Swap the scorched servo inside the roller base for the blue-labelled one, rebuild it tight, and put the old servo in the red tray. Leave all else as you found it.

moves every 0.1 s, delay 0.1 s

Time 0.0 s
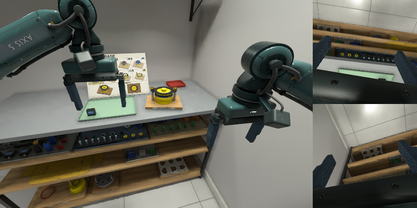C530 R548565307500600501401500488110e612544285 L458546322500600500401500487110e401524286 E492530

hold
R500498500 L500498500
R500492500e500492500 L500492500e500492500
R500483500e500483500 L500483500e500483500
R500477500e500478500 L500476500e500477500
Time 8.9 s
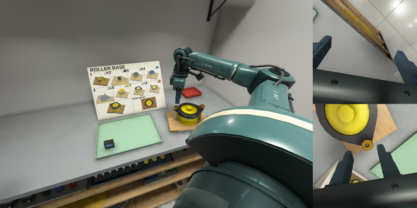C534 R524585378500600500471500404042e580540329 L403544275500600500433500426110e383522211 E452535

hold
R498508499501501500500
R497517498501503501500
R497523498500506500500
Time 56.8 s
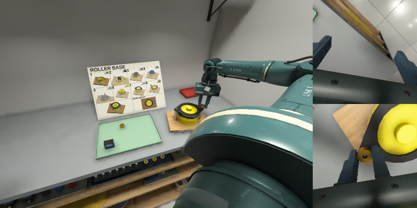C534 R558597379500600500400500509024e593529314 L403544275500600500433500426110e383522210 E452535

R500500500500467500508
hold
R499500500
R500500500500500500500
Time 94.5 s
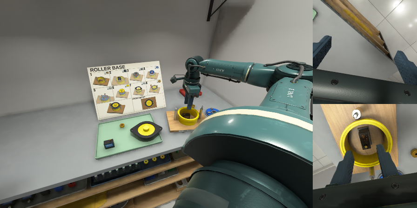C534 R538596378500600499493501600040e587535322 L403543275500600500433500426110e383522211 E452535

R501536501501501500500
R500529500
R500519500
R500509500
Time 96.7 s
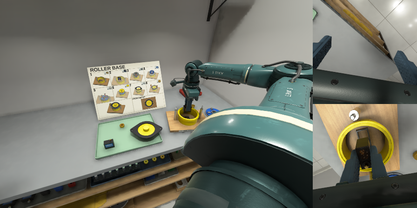C534 R538597379500600500494500600019e587534322 L403543275500600500433500426110e383522211 E452535

R498495508
hold
hold
hold
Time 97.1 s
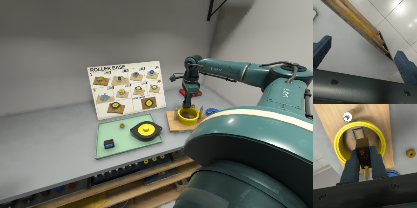C534 R537594382500600500494500600019e586536324 L403543275500600500433500426110e383522211 E452535

R499500510
R497500522
R494505534
R493511541
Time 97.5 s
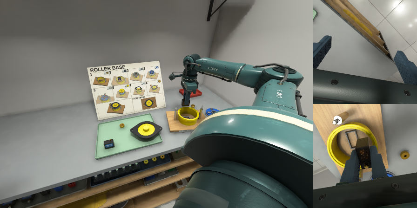C534 R536595390500600499494501600019e580540329 L403543275500600500433500426110e383522211 E452535

R493517543e465521524
R494522542e462517522
R494528537e462518518
R495533531e462517516
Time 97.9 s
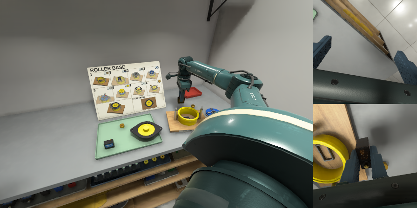C534 R534602405499600499494501600019e568547337 L403544275500600500433500426110e383522210 E452535

R497534521
R499528513
R500521505
R500513502
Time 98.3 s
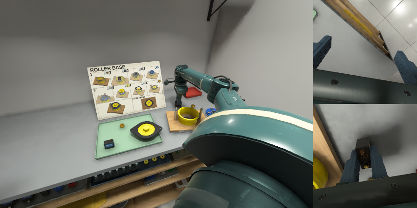C534 R533615413500600499494501600019e555553342 L403544275500600500433500426110e383522210 E452535

R500506500
R500503500
hold
hold
R500503500500500500515
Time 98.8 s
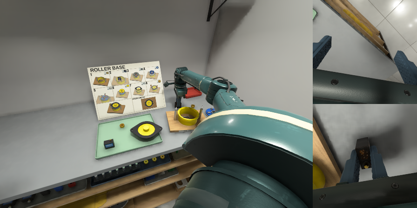C534 R533617414500600500494500600019e554555342 L403544275500600500433500426110e383522211 E452535

R500503500500500500510
hold
hold
hold
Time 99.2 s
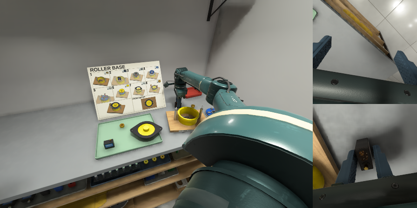C534 R533618413500600500494500600029e554555342 L403544275500600500433500426110e383522211 E452535

hold
R500487500500500500511
R500474500
R498467498
R494467495
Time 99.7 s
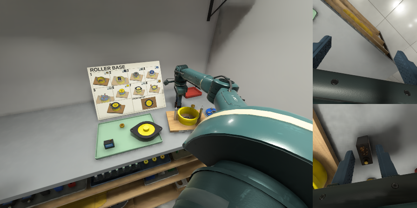C534 R533611413500600500494500600040e556552342 L403544275500600500433500426110e383522211 E452535

R482472485500499500500
R472479474500498500500
R465486468499497500500
R462491466499497500500
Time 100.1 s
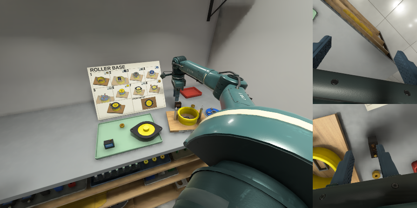C534 R526600407500600501493499600040e561549340 L403544275500600500433500426110e383522211 E452535

R460496465499497500500
R460498464500496500500
R459500463500495501500
R460501464499496501500
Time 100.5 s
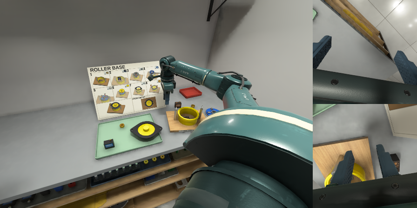C534 R507598390500600501487499599040e562550340 L403544275500600500433500426110e383522211 E452535

R460501465499496500500
R461502465499496500500
R461503465499495500500
R461503465499495500500
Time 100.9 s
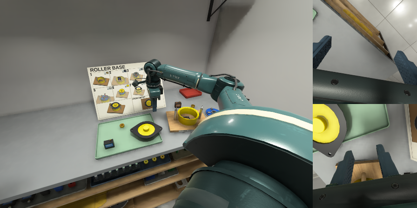C534 R492598377500600500482500598040e557552341 L403544275500600500433500426110e383522211 E452535

R460503465500496500500
R460504465500496501500
R461504465500496501500
R461505465500496500500
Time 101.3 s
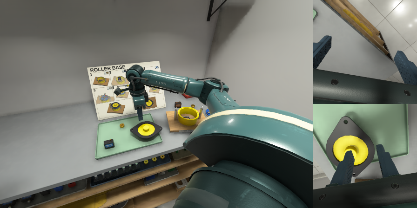C534 R472600360500600500474500597040e543557344 L403544275500600500433500426110e383522211 E452535

R460505465500496500500e465506502
R460505465500496500500
R462505466500497500500
R465506468499497500500
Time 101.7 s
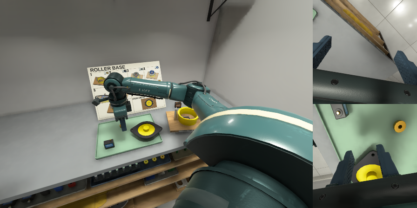C534 R457602347500600500469500595040e532559344 L403544275500600500433500426110e383522211 E452535

R473505475
R481503483500499501500
R491501492
hold
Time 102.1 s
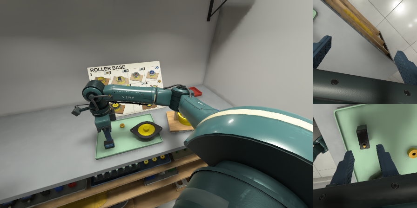C534 R445604336500600500466500594040e519562343 L403544275500600500433500426110e383522211 E452535

R500500500
hold
R500502500
R498509500500501500500
R497517501500503500500
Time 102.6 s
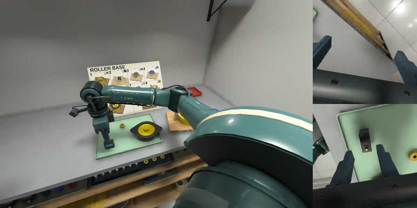C534 R444604336500600500467500594040e518562343 L403544275500600500433500426110e383522211 E452535

R498522501500503500500
R500523500500503500500
R500520500
R500514500
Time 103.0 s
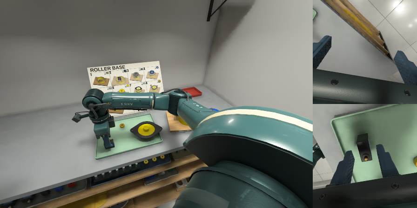C534 R444613336500600500471500596040e519566341 L403544275500600500433500426110e383522211 E452535

R500507500
hold
hold
R500499500500500500460
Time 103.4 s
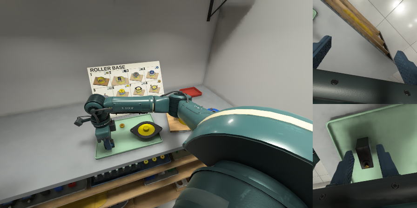C534 R444616336500600500471500596040e519567341 L403544275500600500433500426110e383522211 E452535

hold
hold
hold
hold
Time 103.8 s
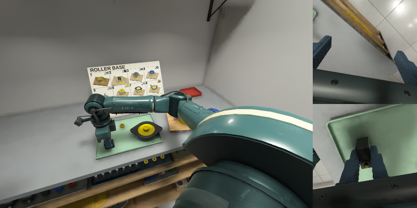C534 R444616336500600500471500596019e519567341 L403544275500600500433500426110e383522211 E452535

hold
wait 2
R500490501
R502479502
R511472505
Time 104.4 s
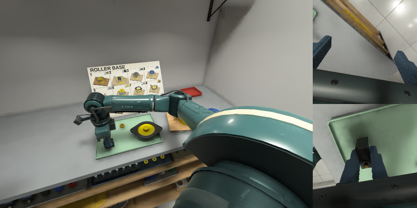C534 R444612336500600500471500596019e519565342 L403544275500600500433500426110e383522210 E452535

R522471509
R530474514
R533478515
R527484512
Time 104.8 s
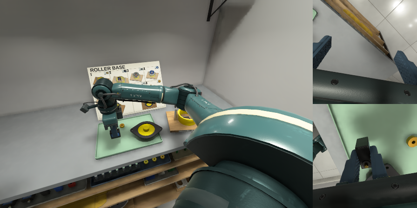C534 R454602341499600500471500596019e526561344 L403544275500600500433500426110e383522210 E452535

R519489509
R510495505
hold
hold
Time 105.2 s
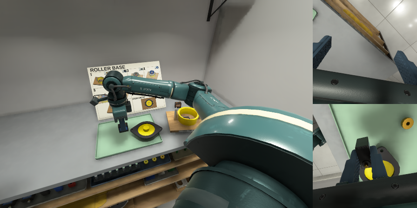C534 R461598344500600500471500596019e535558345 L403544275500600500433500426110e383522211 E452535

hold
hold
R511495505500501500500
R523489511
R535485516500502500500
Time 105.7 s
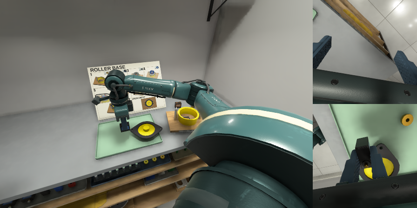C534 R464597345500600500471500596019e537557345 L403544275500600500433500426110e383522210 E452535

R542484519500503500500
R546484521500504499500
R548484522500504499500
R549486522499505500500
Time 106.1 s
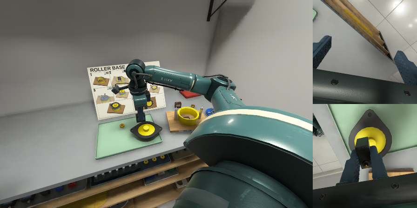C534 R485589354500600500477500597019e557550341 L403544275500600500433500426110e383522210 E452535

R548488522500505500500
R548490522500505499500
R548492522500505499500
R549494523500506500500
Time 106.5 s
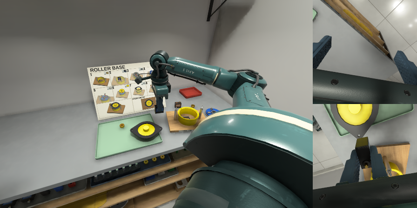C534 R506585364500600500484500599019e573544334 L403544275500600500433500426110e383522210 E452535

R549497523500505500500
R549502523500505500500
R548508522500504500500
R544517519500503499500
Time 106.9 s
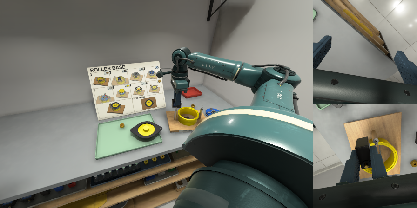C534 R527586373500600499491501600019e584537325 L403544275500600500433500426110e383522210 E452535

R537526516500502499500
R524536511501502500500
R512542505501501500500
R504537501
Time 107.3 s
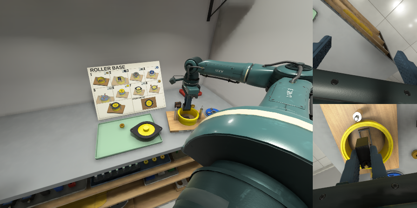C534 R538600378500600500494500600019e587535322 L403544275500600500433500426110e383522210 E452535

R500525500
R500512500
R500504500
hold
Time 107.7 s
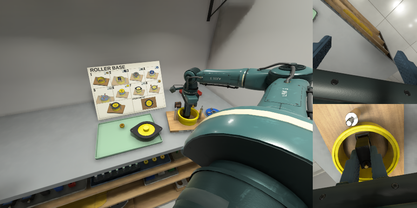C534 R538607378500600500494500600019e586535323 L403544275500600500433500426110e383522210 E452535

hold
R500500499
R500502499
R501505500
R500507500
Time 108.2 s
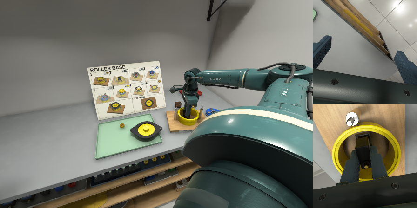C534 R538608378500600500494500600019e586535323 L403544275500600500433500426110e383522211 E452535

R500507500
R500506500
hold
R500501500
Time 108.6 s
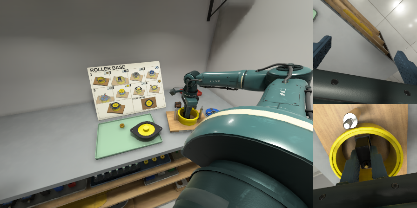C534 R538611378500600500494500600019e586536324 L403544275500600500433500426110e383522211 E452535

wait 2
R500503500
R500506500500500500515
R500505500500500500510
hold
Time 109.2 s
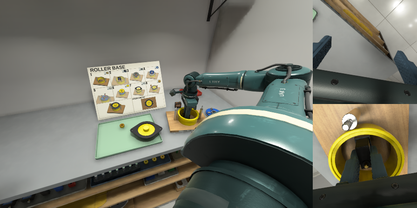C534 R538612378500600500494500600027e586536324 L403544275500600500433500426110e383522210 E452535

hold
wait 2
R500486500500500500517
R500472500e505498495
R503459501500501500500e507499493
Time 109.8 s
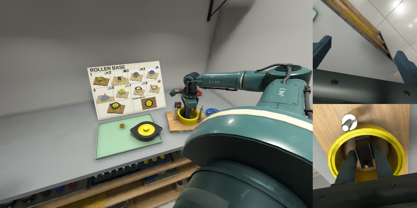C534 R538610378500600500494500600034e586536323 L403544275500600500433500426110e383522210 E452535

R508453503500502500500e506496493
R519455507500505500500e506494493
R531464511499509500500
R541481515500514500500
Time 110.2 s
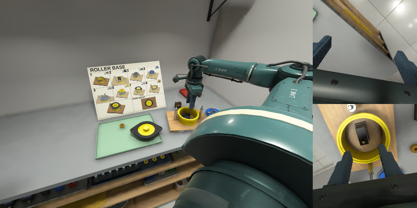C534 R544590380500600500499500600046e590533320 L403544275500600500433500426110e383522211 E452535

R547498516500519500500
R549511517500523500500
R547519516500526500500
R545526516500527499500
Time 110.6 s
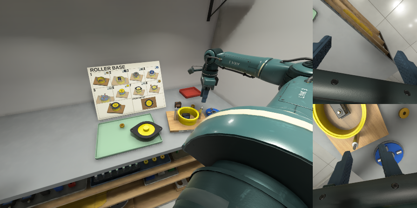C534 R561589386499600500524501597046e591532317 L403544275500600500433500426110e383522211 E452535

R542531515500525499500
R537534513501521499500
R533534511501517500500
R523530508501511500500
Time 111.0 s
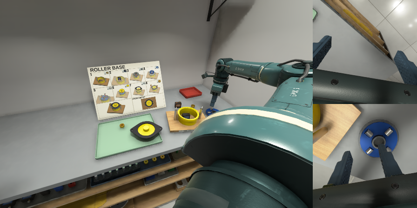C534 R581603393500600500560501580046e589534320 L403544275500600500433500426110e383522210 E452535

R513523505500507499500
R504512502
hold
R500500500
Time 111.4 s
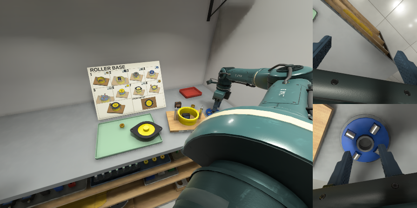C534 R586611394500600499567500574046e587536322 L403544275500600500433500426110e383522210 E452535

hold
R500502500
R499509501500498500500
R498516502500497500500
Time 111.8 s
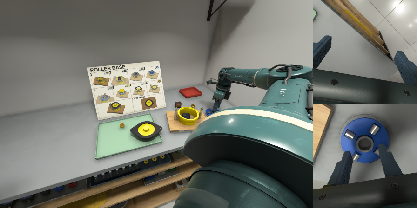C534 R586613395500600500566500575046e587536323 L403544275500600500433500426110e383522211 E452535

R498517502501497500500
R500514501
R500508500
hold
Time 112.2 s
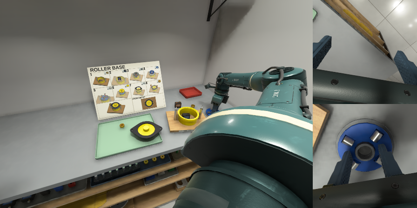C534 R586619395500600500564500577046e585538324 L403544275500600500433500426110e383522211 E452535

hold
R500499500500500500460
R501499500500500500460
R500500500500500500460
R500500500500500500463
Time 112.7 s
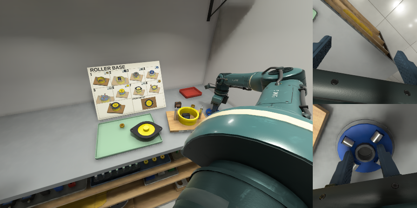C534 R586619395500600500564500577037e586538324 L403544275500600500433500426110e383522211 E452535

hold
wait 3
R500494500
R499486500
R498476499
